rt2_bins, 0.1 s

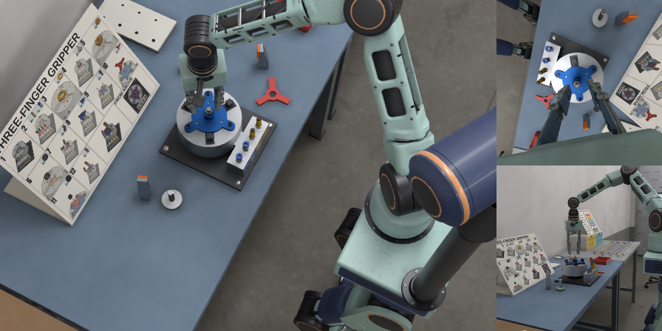R 524 -47 177, 0 0 -100, 79 61 0, 40. Base. Camera 49 682 1849, 17 -35 -92, -89 -47 1

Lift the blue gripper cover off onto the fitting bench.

0 128 127 126 128 129 122 181 128 128 128
